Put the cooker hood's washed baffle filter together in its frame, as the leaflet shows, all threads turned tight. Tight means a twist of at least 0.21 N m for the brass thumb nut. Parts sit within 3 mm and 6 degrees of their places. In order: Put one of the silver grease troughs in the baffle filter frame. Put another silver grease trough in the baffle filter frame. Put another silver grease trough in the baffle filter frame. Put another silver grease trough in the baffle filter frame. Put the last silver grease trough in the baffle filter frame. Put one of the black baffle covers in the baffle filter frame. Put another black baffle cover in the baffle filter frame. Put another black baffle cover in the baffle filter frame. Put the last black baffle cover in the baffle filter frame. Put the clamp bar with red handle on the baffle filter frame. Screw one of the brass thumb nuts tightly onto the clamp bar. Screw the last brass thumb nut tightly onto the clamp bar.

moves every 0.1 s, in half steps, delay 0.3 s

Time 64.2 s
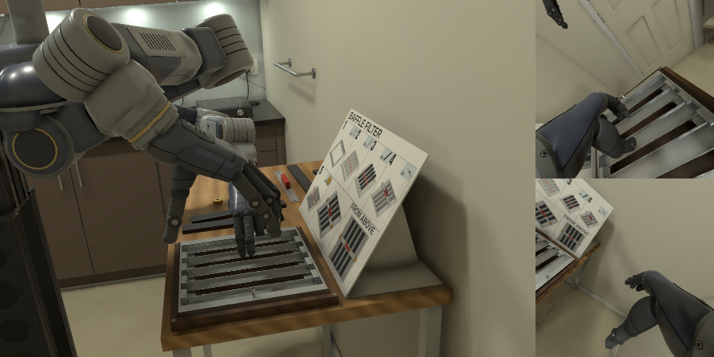C520 R482560372500600500598500518096t515488623i521606624m504606625r487607622l472604602e478515434 L478611462502600494484506599039t514480624i523426625m507426625r490459566l479461559e447574566

L471502634505500502500e405502574
L473502628504500505500e402500565
L475500619504500505500e409498550
L479502594e429498532
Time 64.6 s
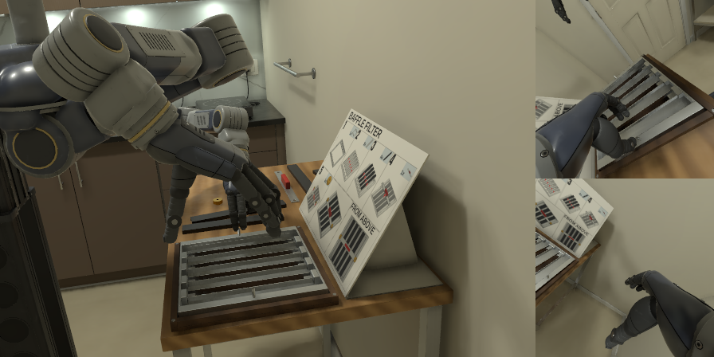C520 R482560372500600500598500518096t515488623i521606624m504606625r487607622l472604602e478515434 L473611491502600497484503599039t514481624i523426625m507426625r490459566l479461559e427575585

L485508567e450500520
L491526537503500501500
L496540515
L498538505
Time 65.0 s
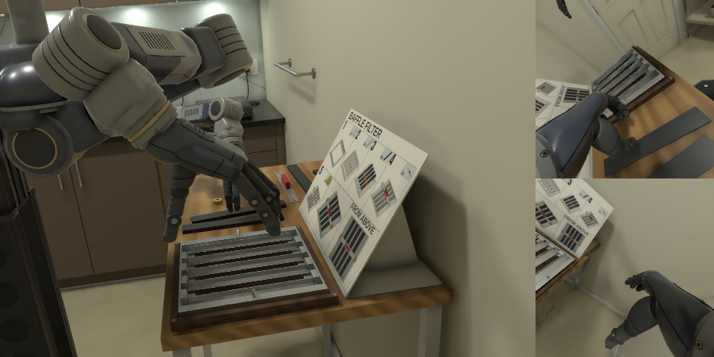C520 R481560372500600500598500518096t515488623i521606624m504606625r487607622l472604602e478515434 L468611515501600499483501599039t514481624i523426625m507426625r490459566l479461559e410575593

L498526501
L497512499
hold
hold
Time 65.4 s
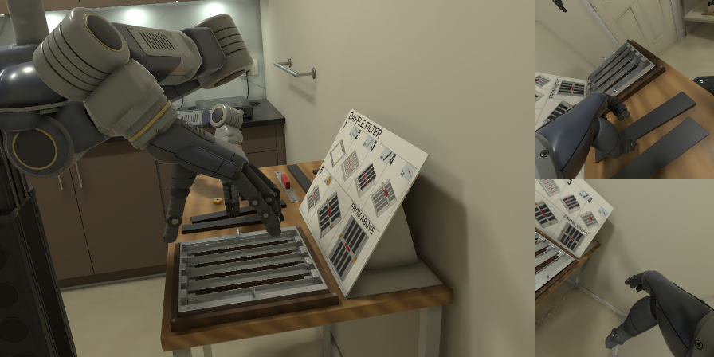C520 R482560372500600500598500518096t515488623i521606624m504606625r487607622l472604602e478515434 L468619518500600500483501599039t514481624i523426625m507426625r490459566l479461559e407579593

hold
hold
hold
L499498498
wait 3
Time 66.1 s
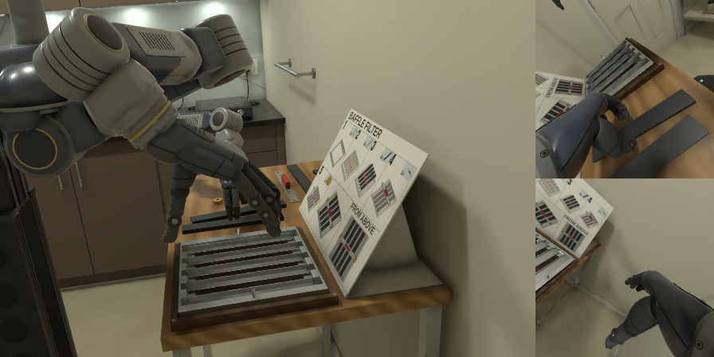C520 R482560372500600500598500518096t515488623i521606624m504606625r487607622l472604602e478515434 L468620518500600500483500599039t514481624i523426625m507426625r490459566l479461559e407579592

L497516499
L497530499
L497530499
L500522500
L498512501
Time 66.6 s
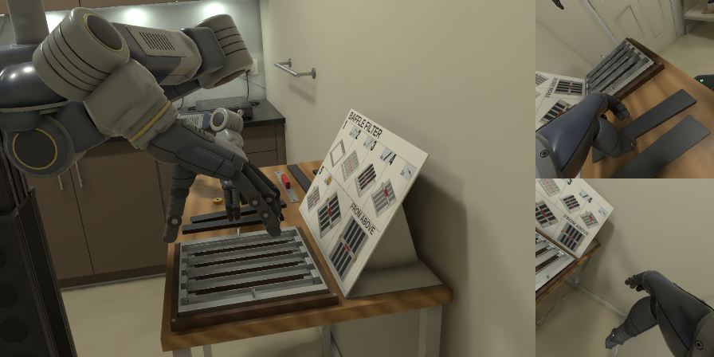C520 R482560372500600500598500518096t515488623i521606624m504606625r487607622l472604602e478515434 L468622518500600500483500599039t514481624i523426625m507426625r490459566l479461559e406581592

hold
hold
Lt501496500i500503500m500503500
Lt501495500i500504500m500504500
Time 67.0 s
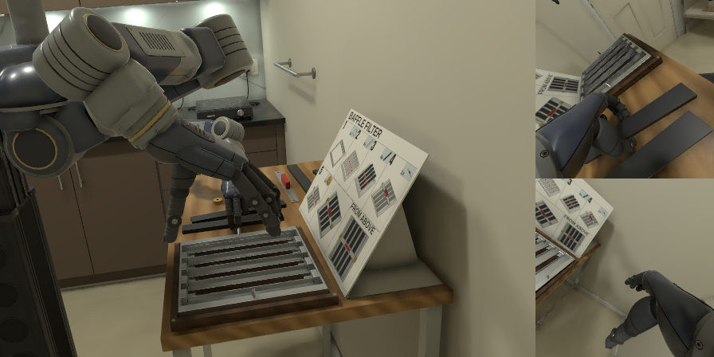C520 R482560372500600500598500518096t515488623i521606624m504606625r487607622l472604602e478515434 L468626518500600500483500599039t514480624i523426625m507426625r490459566l479461559e406582591

hold
Li500503500m500504500
Lt501495500i500503500m500504500
Li500503500
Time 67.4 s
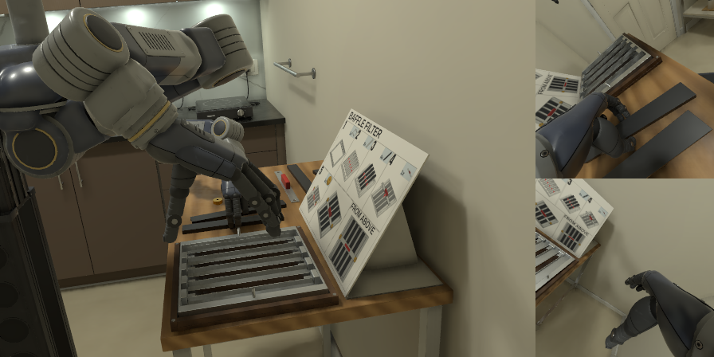C520 R482560372500600500598500518096t515488623i521606624m504606625r487607622l472604602e478515434 L468626518500600500483500599035t514479624i523429625m507429625r490459566l479461559e406582591

Lt501500500i500504500m500501500
Lt501497499i500499500
Lt501491498i500502499m499503499r500500499l500500499
L497502499500500500500t502485497i500504499m499505498r500500497l500500497
Lt502484497i499506499m499506498l501500497
Lm500506498r500500497
